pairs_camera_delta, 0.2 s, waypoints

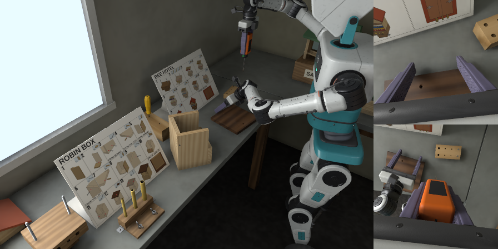R 311 -392 1585, 1 80 60, 62 -48 62, 42. L 206 -98 1706, -41 34 85, 74 -42 53, 90. Base. Camera 985, -1 -79 -61

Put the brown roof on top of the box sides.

R: position x=-1 y=+0 z=-1 rotation rx=+0.0 ry=-0.1 rz=-0.7 grip=-10 | L: position x=+51 y=+11 z=-14 rotation rx=-0.7 ry=+13.2 rz=+9.8 grip=+1 | base forward=+0 left=+0 turn_left=+0.0
